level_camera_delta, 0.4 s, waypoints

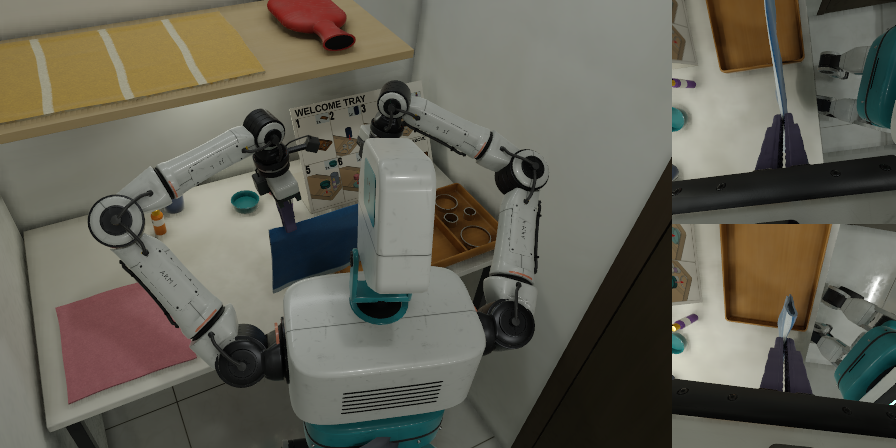R 100 834 959, -14 99 -6, 43 0 -90, 4. L -74 833 874, 15 99 7, 44 0 -90, 5. Base. Camera 1085, 2 69 73, 100 -3 0

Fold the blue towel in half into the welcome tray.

R587500519500500499496 L587500520500500499501 B500500500
